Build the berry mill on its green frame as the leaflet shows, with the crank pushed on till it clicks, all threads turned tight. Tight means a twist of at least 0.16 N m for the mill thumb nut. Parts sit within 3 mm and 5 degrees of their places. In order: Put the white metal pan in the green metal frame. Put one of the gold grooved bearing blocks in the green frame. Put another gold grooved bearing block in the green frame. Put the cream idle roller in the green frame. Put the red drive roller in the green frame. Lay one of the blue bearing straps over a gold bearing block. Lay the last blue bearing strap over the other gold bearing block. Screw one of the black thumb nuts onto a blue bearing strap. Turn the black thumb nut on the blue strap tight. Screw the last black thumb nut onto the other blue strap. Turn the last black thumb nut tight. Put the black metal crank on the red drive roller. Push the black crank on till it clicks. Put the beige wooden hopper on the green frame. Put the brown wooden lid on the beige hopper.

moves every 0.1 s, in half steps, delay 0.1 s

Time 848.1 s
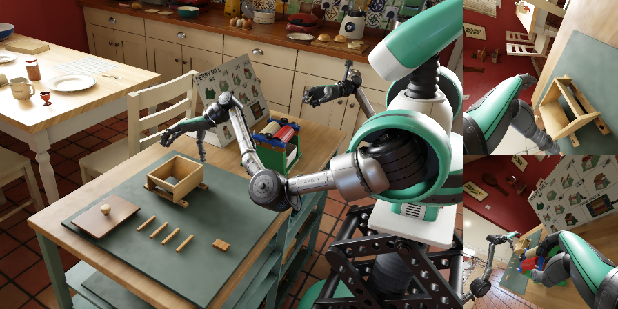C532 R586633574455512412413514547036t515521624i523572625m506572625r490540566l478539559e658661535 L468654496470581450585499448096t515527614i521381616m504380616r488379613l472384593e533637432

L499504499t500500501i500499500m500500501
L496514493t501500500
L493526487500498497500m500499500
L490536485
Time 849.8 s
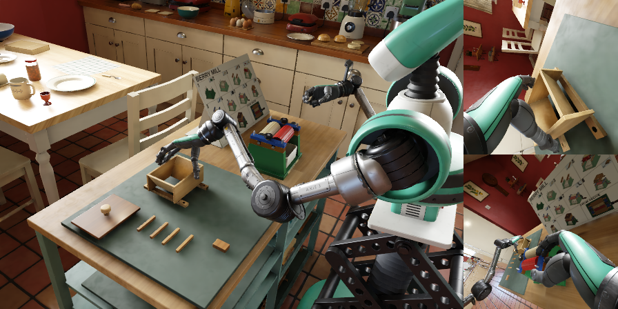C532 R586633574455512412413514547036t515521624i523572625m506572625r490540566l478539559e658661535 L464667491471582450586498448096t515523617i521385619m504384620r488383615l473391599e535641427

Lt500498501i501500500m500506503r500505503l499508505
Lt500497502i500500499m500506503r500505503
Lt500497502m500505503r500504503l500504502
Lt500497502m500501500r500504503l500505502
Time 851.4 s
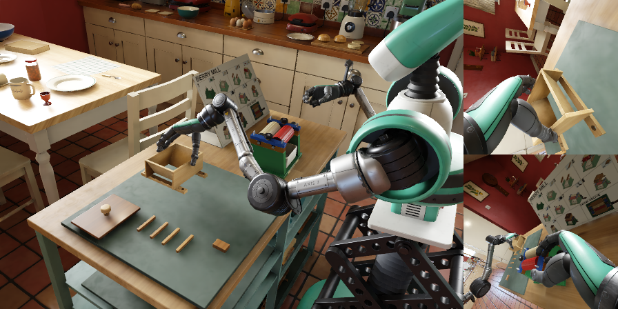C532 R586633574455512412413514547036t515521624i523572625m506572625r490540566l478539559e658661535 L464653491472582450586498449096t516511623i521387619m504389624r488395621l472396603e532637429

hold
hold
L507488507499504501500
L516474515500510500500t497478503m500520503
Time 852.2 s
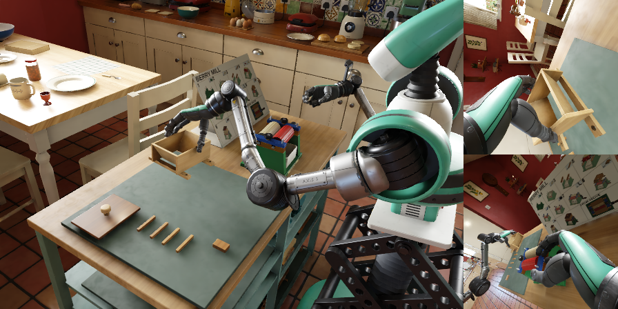C532 R586633574455512412413514547036t515521624i523572625m506572625r490540566l478539559e658661535 L471642498465582454578498437096t515512623i521388619m504389625r488395621l472396603e532635431

L567430560500538497500e483460514
L569438559499540499500e485460513
L573450557500540500500t497479502i501513504m500521502e483460509
L573462554501540499500e486464506
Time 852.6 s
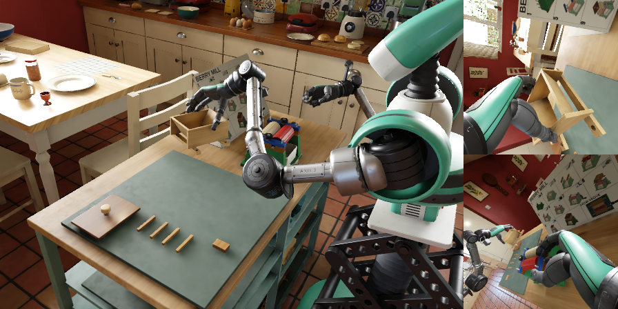C532 R586633574455512412413514547036t515521624i523572625m506572625r490540566l478539559e658661535 L484629511455582465557497418096t515512623i521388619m505389625r488395621l472396603e529627434

L574474553500540497500e489470506
L575482549500540497500e493476507
L577490544500540497500e497486506
L580494542501540499500e496484501
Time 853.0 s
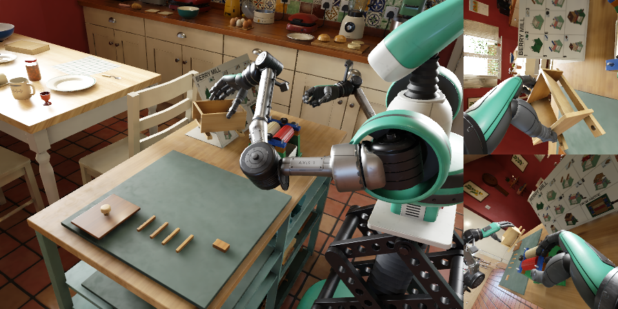C532 R586633574455512412413514547036t515521624i523572625m506572625r490540566l478539559e658661535 L499624522448583479532496405096t515511623i521387619m505388624r488395621l472396603e526621436

L582500539501540499500e497490503
L582500533500540497500e501500507
L584502532500540497500t497481502m499523502e509508511
L585500527500540497500
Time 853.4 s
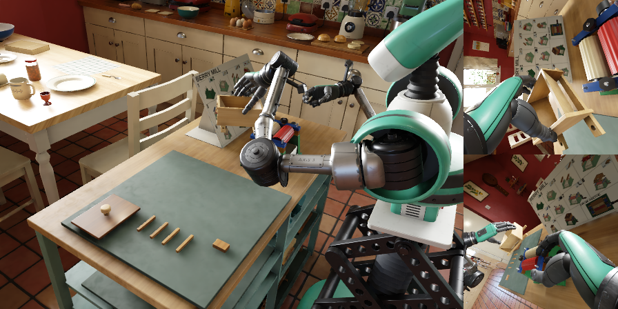C532 R586633574455512412413514547036t515521624i523572625m506572625r490540566l478539559e658661535 L516624531445583495503496400096t515511623i521387619m505388624r488395621l472396603e526619437

L587502523500540497500
L588506522500538497500
L586508520501538499500
L585508519501538499500
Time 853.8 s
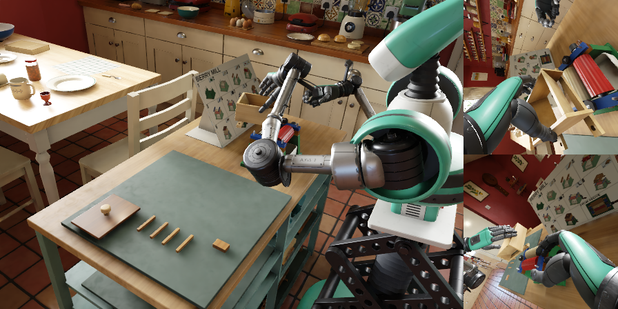C532 R586633574455512412413514547036t515521624i523572625m506572625r490540566l478539559e658661535 L534625537447584511475497403096t515511623i521387619m504388624r488395621l472396603e528621440

L575502515501534499500
L560500511500526497500
L540508505500518497500t497482502i501514505
L523518503500510500500
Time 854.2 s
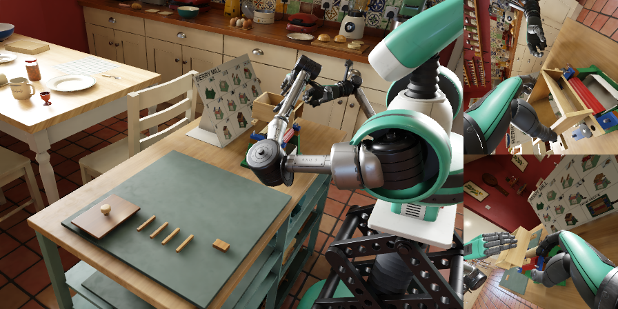C532 R587633574455512412413514547036t515521624i523572625m506572625r490540566l478539559e658661535 L549626541452585522454497411096t515511623i521387619m504388624r488395621l472396603e531623443

L508526500500504500500
L503526500
L500518500
hold
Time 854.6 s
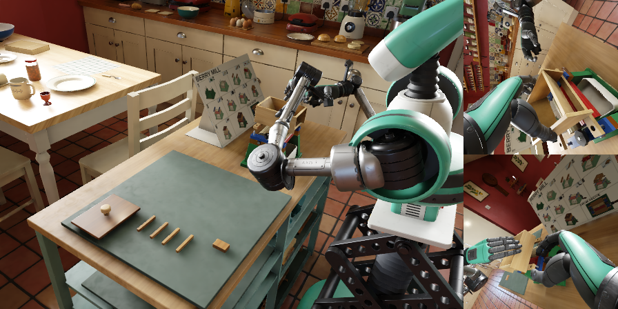C532 R586633574455512412413514547036t515521624i523572625m506572625r490540566l478539559e658661535 L551631541453585524451497413096t515511623i521387619m504389624r488395621l472396603e532626442

hold
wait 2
L494498500501498499500
L490498499501498496500i500515505m500524503
L487498499500498494500
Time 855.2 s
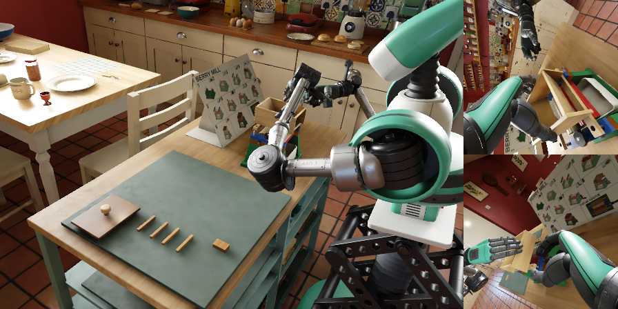C532 R587633574455512412413514547036t515521624i523572625m506572625r490540566l478539559e658661535 L550632541453585524452498412096t515511623i521387619m504389625r488395621l472396603e532626442

L490500499501498496500
L493500499501498499500
L499498499500498500500
hold
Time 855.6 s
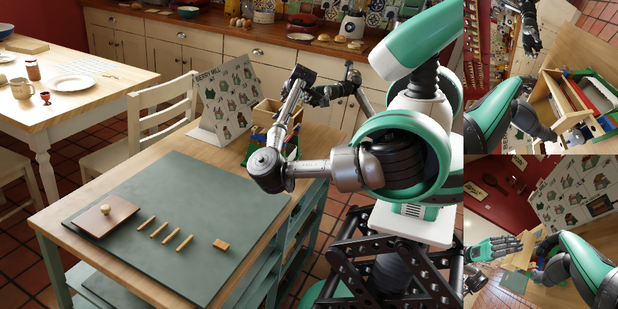C532 R586633574455512412413514547036t515521624i523572625m506572625r490540566l478539559e658661535 L548632541455586523453500412096t515511623i521387619m505389625r488395621l472396603e531627440

hold
L503500500
L503502500501502501500
L503508500
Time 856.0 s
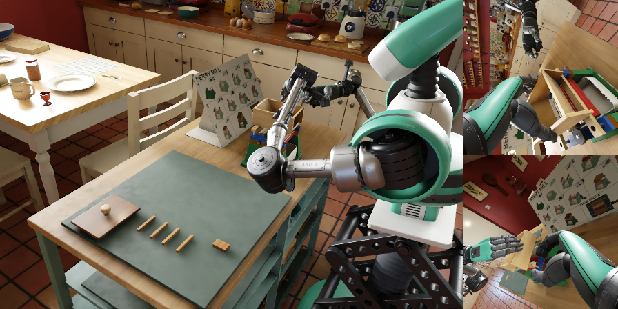C532 R586633574455512412413514547036t515521624i523572625m506572625r490540566l478539559e658661535 L549632541455586523454500411096t515511623i521387619m505389625r488395621l472396603e531627441

L500512500
L500516500
L500516500
L500512500t498482502m499525502
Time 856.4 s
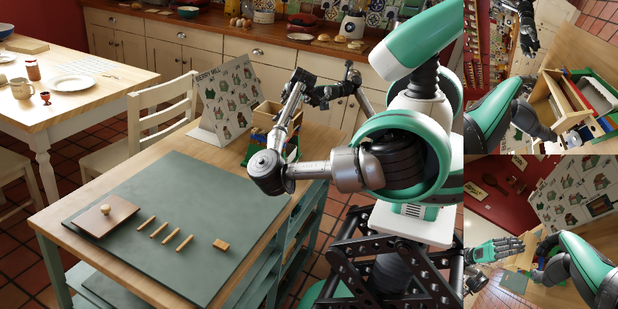C532 R586633574455512412413514547036t515521624i523572625m506572625r490540566l478539559e658661535 L549636541455586524453500412096t515511623i521387619m505389625r488395621l472396603e532629440

L500506500
hold
L501500499
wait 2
L500500500t498486502i501512504m500518502
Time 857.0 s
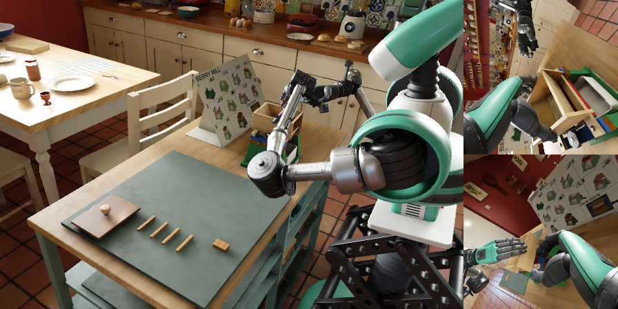C532 R586633574455512412413514547036t515521624i523572625m506572625r490540566l478539559e658661535 L549637541455586524453500412096t516511623i521387619m504389625r488395621l472396603e532629439

Lt499496501i500504501m500506501
Lt500501500i500499500m500499500r500499500
Lt500501500i500499499m500499499r500498500l500499499
Lt500501500i500498499m500498499r500497500l500498499
Li500498498m500498498r500497499l500496497
Lt500503499i500494496m500495497r500494497
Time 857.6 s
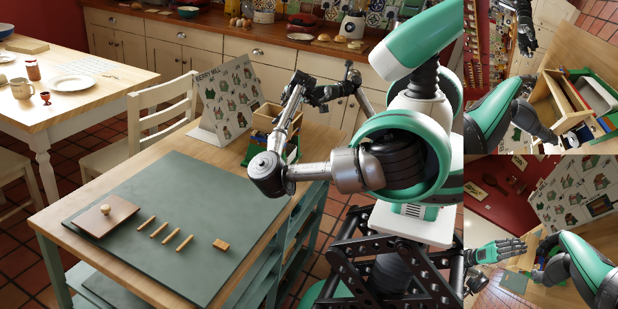C532 R586633574455512412413514547036t515521624i523572625m506572625r490540566l478539559e658661535 L549637541455586524453500412096t515516622i521385618m505386624r488392621l472396602e532629439

Lt500511494i500489492m500493494r500490494l500491493
Lt498512492i500491494m499496496
Lt499506495i500496497m499500498
Lt500500499i500501501l499494496
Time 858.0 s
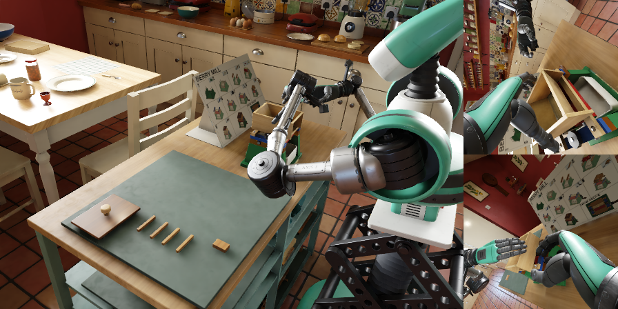C532 R586633574455512412413514547036t515521624i523572625m506572625r490540566l478539559e658661535 L549637541455586524453500412096t514526616i521375611m504381619r488383616l473390598e532629439

Li500503502m500501500l499496497
Lt501499501i500504503l499497497
Li500504504
Li500504504
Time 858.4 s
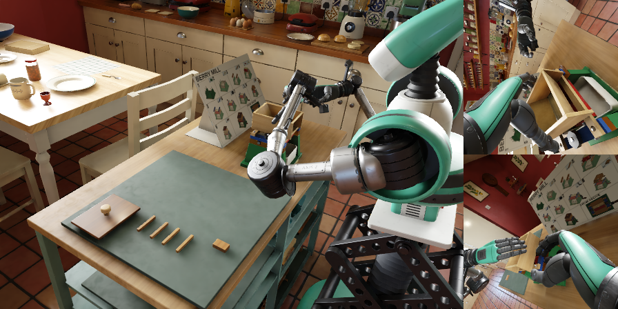C532 R586633574455512412413514547036t515521624i523572625m506572625r490540566l478539559e658661535 L549637541455586524453500412096t515524616i521378614m504382619r488382615l472387596e532629439

Lt500499500i500504503
hold
Li500502501
hold
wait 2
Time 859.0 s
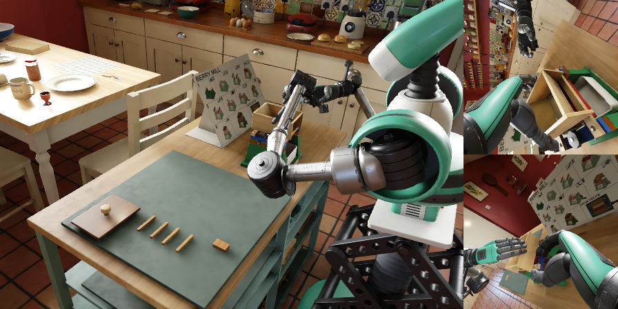C532 R586633574455512412413514547036t515521624i523572625m506572625r490540566l478539559e658661535 L549637541455586524453500412096t515523617i521383618m504382619r488382615l473388597e532629439

hold
L500496500
L501486499
L504474496
L508454494
L510438493
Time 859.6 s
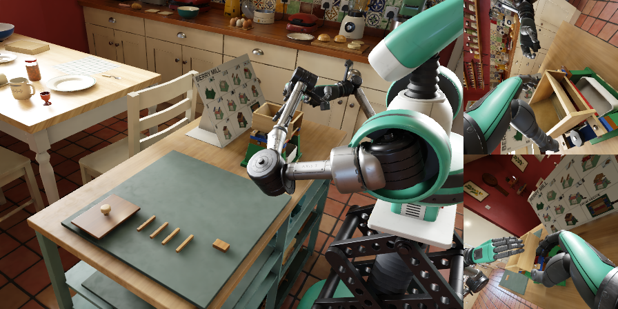C532 R586633574455512412413514547036t515521624i523572625m506572625r490540566l478539559e658661535 L549633541455586524453500412096t515523617i521383618m504382619r488382615l473388597e532628440

L514428491
L515426490
L514442491
L511462494
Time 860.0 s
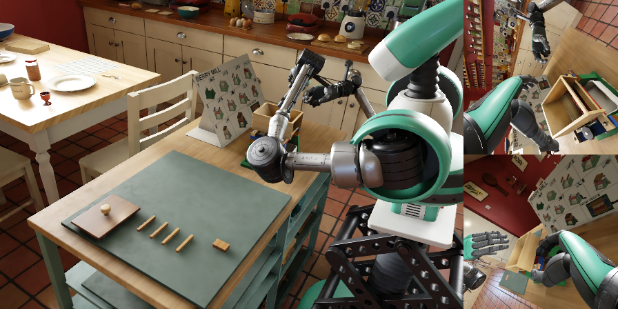C532 R586633574455512412413514547036t515521624i523572625m506572625r490540566l478539559e658661535 L552618539455586524453500412096t515523617i521383618m504382619r488382615l473388597e531621444

L506482497
hold
hold
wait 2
Lt500498502i501503502m501502501r500508503l499499499
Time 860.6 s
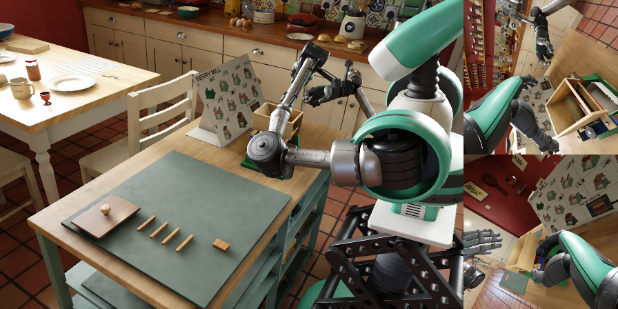C532 R586633574455512412413514547036t515521624i523572625m506572625r490540566l478539559e658661535 L553615539455586524453500412096t515523617i521383618m504382619r488382615l473388597e531619446

Lt502494504i502507505m501506503r500542502l501519509
Lt502491505i502510506m502509505r501572477l504555503
Lt500491505m502509506r502564456l507570476
Lm501506504r501535452l505550454
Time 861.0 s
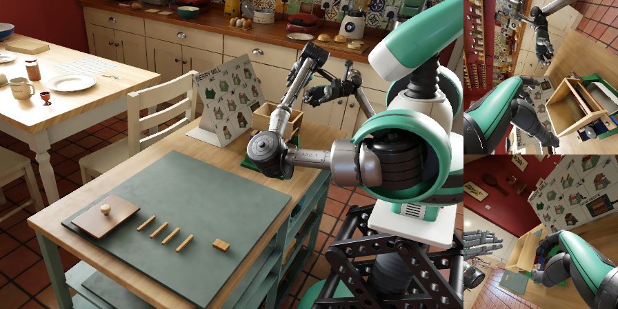C532 R586633574455512412413514547036t515521624i523572625m506572625r490540566l478539559e658661535 L553615539455586524453500412096t517517621i523391623m505389623r489441607l475428606e531619446

Ll502518462
Lr501501489l500501482
hold
Lr501500498l501500498
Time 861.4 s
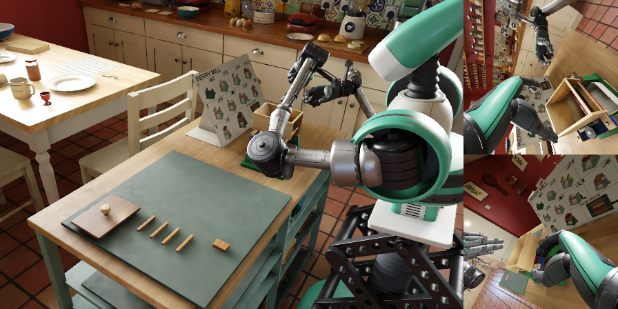C532 R586633574455512412413514547036t515521624i523572625m506572625r490540566l478539559e658661535 L553615539455586524453500412096t516512623i523394624m506393626r490460567l478461561e531619446

Lr500500499l501500498
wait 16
L490502493501496499500t499494501i500506501m500503499
L477506483503490497500t499488501i500512501m500508499
L456516471506482494500t500485501i501515501m500512500e480514455
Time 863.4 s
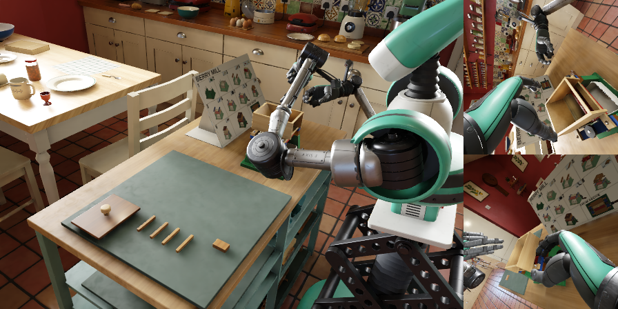C532 R587633574455512412413514547036t515521624i523572625m506572625r490540566l478539559e658661535 L551616537455586523456501410093t515506624i523400625m506397625r490460566l479461560e530620444

L439522460508474491500t500487500i501513500m500513500e474520435
L426528450511470489500t500488500i500513500m500513500e478530422
L419530446511466486500t500487500i500512500m500512500
L415532444513464484500t500492500i500505500m500512500
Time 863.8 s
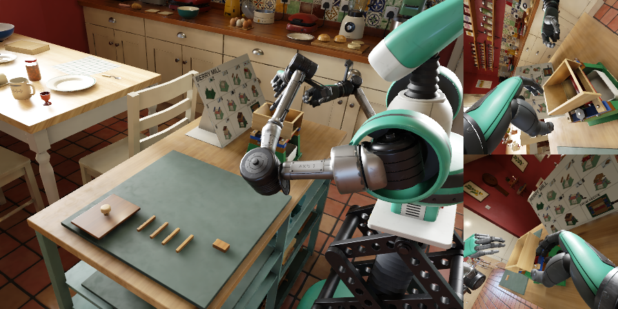C532 R586633574455512412413514547036t515521624i523572625m506572625r490540566l478539559e658661535 L537621527457588521476511404059t515490624i524417625m506413625r490460566l479461560e526625429

L415532444514464486500t500494500i500505500m500505500
L416532443513466487500m500505500
L416532443511466486500i500502500m500501500
L415530444511466486500t501489498i500506499m500506499r500499498l500500498
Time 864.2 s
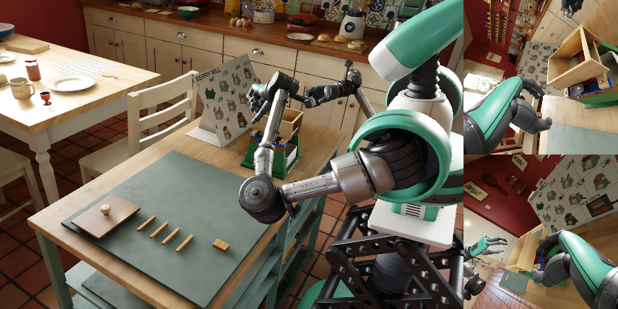C532 R586633574455512412413514547036t515521624i523572625m506572625r490540566l478539559e658661535 L521627517461590519499520402048t515484624i524422625m506420625r490460566l479461560e526631416

L416530446511466486500t500499500i500501500m500501500r500499500l500499500
L417532444513464487500t501489498i499506499m500506499r500500499l500500499
L417532444513464487500t500505501i500498501m500499501r500500501l500500501
L416532443511464486500
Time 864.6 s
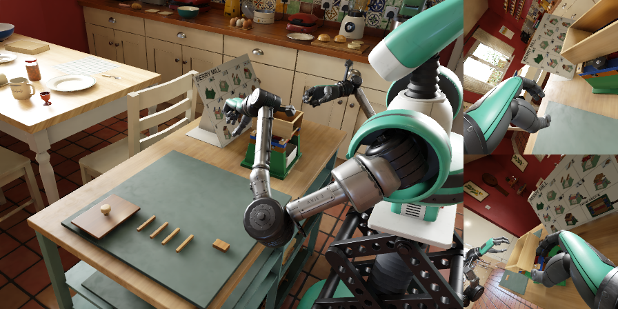C532 R586633574455512412413514547036t515521624i523572625m506572625r490540566l478539559e658661535 L502635503466592518529528409036t516476623i523426625m506425625r490460565l479461559e529637399

L415530444511466486500t499507501
L415532444511466489500
L415532444511464489500e512502462
L415532444511464486500
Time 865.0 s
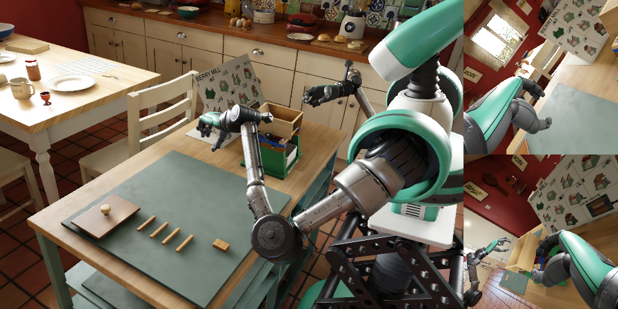C532 R586633574455512412413514547036t515521624i523572625m506572625r490540566l478539559e658661535 L486641493470594518550531419045t515483624i524423626m506422625r490460566l478461559e532638391

L415530444511466486500
L415530444513466487500
L415530444513464487500
L415530444511464486500
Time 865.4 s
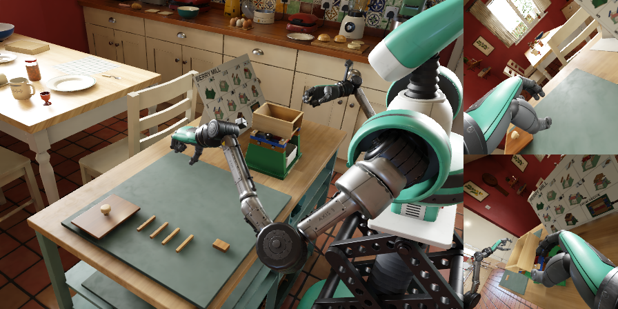C532 R586633574455512412413514547036t515521624i523572625m506572625r490540566l478539559e658661535 L469647481475595519572532438046t515483624i524423626m506422625r490460566l478461559e534639386

L415530444511466486500
L415530444513466487500
L415530444511464489500
L415530444511464489500
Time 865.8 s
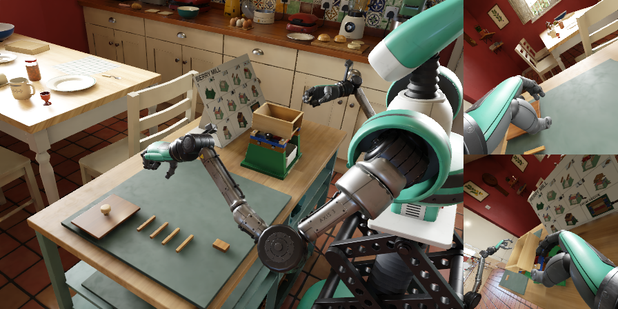C532 R586633574455512412413514547036t515521624i523572625m506572625r490540566l478539559e658661535 L449654467480595522589527464046t515483624i524423626m506422625r490460566l478461559e535640387

L415528444513464487500
L415530444511464486500
L413528446510466487500
L419526451510468490500
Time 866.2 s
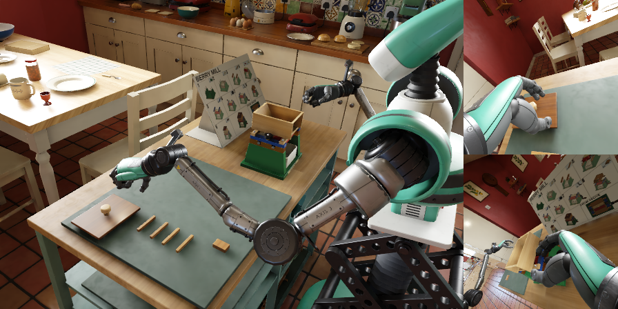C532 R586633574455512412413514547036t515521624i523572625m506572625r490540566l478539559e658661535 L433660457483595526597520487046t515483624i524423626m506422625r490460566l478461559e533639391

L429524456510470490500
L449516467507478493500
L467508479504486496500
L484502490
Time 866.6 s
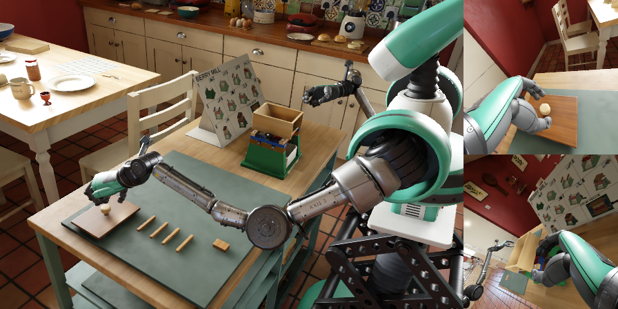C532 R586633574455512412413514547036t515521624i523572625m506572625r490540566l478539559e658661535 L421665448485595529599514506046t515483624i524423626m506422625r490460566l478461559e528636399

hold
hold
hold
L503506497501498501500
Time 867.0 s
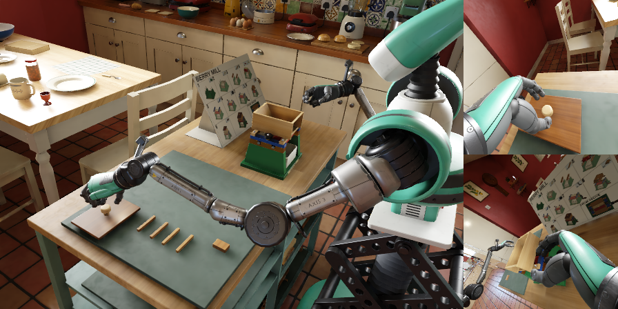C532 R586633574455512412413514547036t515521624i523572625m506572625r490540566l478539559e658661535 L419665448485595529599513508046t515483624i524423626m506422625r490460566l478461559e528635400

L504514493
L501526496501498501500
L499532501
L499534507
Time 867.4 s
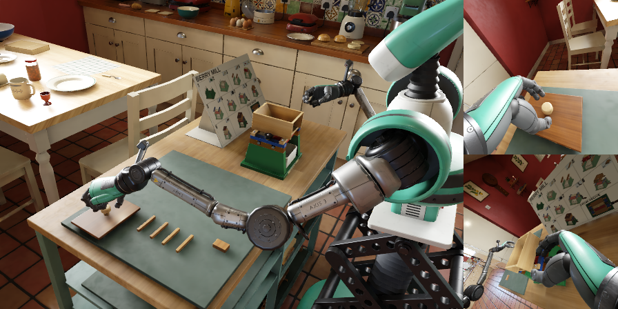C532 R587633574455512412413514547036t515521624i523572625m506572625r490540566l478539559e658661535 L420669447484594530599514509046t515483624i524423626m506422625r490460566l478461559e529636399

L497528506
L500516503
L500504500
hold
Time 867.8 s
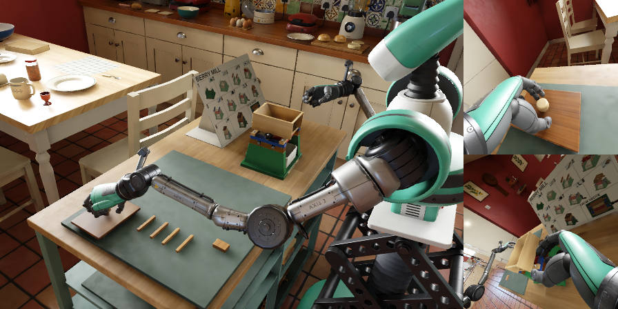C532 R586633574455512412413514547036t515521624i523572625m506572625r490540566l478539559e658661535 L419674448483594529599514509046t515483624i524423626m506422625r490460566l478461559e529637401

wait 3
Lt500493500i500507500m500506500
Lt500488500i500512500m500512500
Lt500487500i500513500m500512500
Lt500496500i500507500m500506500
